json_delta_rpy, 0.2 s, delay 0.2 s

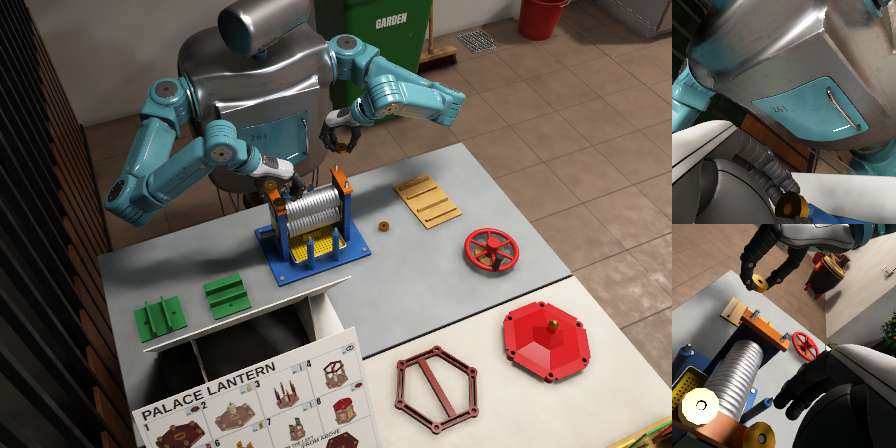R 446 -83 257, 0 0 -100, 21 98 0, 46, tips 15 16 124, 21 77 125, 4 77 125. L 357 113 262, -1 0 -100, 71 70 0, 20, tips 16 -28 124, 21 -62 125, 4 -64 125. Base. Camera 1345 -328 1246, -59 25 -76, 40 92 0

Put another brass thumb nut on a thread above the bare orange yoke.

{"left": {"position": {"x": 4.0, "y": -3.0, "z": -10.1}, "grip": 0.05, "thumb": {"thumb_x": -0.7, "thumb_y": 1.2, "thumb_z": 0.5}}}
